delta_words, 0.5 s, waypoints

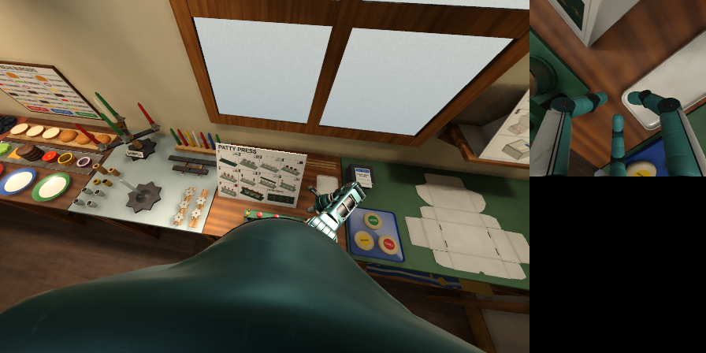R 259 827 300, -3 99 12, 98 1 21, 36, tips 0 -27 152, 23 13 152, -23 13 152. Base. Camera 887, 0 86 51, 100 0 0

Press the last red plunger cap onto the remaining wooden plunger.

R right 0t500501500i500500500m500500500 B569500499
